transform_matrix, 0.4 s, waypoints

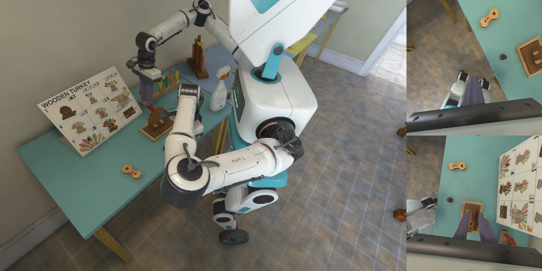R 517 -147 211, 11 13 -99, 77 -63 0, 25. L 317 84 182, 0 0 -100, 50 -87 0, 0. Base. Camera 306 578 820, -6 -65 -75, -100 1 7
right matrix: 0.625 0.773 0.112 0.517 0.761 -0.635 0.131 -0.147 0.172 0.004 -0.985 0.211; gripper: 0.025
left matrix: 0.867 0.498 0.003 0.317 0.498 -0.867 0.000 0.084 0.002 0.001 -1.000 0.182; gripper: 0.000
base: 0.000 0.000 0.000

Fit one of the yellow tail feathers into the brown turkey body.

right matrix: 0.555 0.828 0.076 0.520 0.808 -0.559 0.188 -0.214 0.198 -0.043 -0.979 0.231
